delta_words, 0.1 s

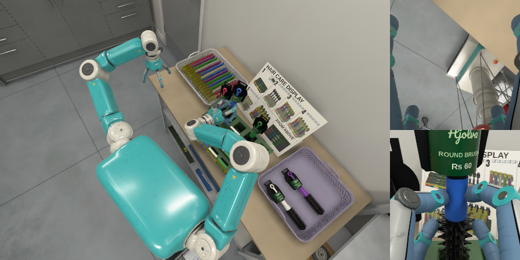R 195 712 500, 81 -1 59, 43 70 -57, 38, tips 0 -16 122, 21 0 122, 0 36 122, -34 0 122. L -177 779 727, 1 100 0, 89 -1 45, 126, tips 0 73 123, 73 0 123, 0 -73 123, -73 0 123. Base. Camera 981, 3 89 46, 100 -4 0

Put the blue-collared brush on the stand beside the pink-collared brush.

R right 3 down 1 away 4 tipaway 0 close 15t501511495i481500490m504481494r518500495 L right 0 B500500500
